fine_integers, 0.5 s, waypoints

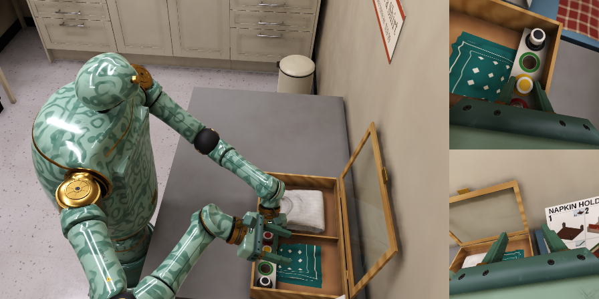R 577 -246 322, 93 -1 -36, -1 -100 1, 69. L 539 -99 55, 3 -53 -85, -100 -7 1, 36. Base. Camera 501 -816 1261, -9 69 -72, 99 12 -1
57701,-24591,32208,25834,-28,17708,6949,53915,-9882,5469,19794,-18401,5591,3604,0,0,0

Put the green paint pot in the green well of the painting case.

57675,-24568,32226,25832,-25,17707,6949,53926,-9529,9361,19791,-18395,5601,3604,7,5,-1
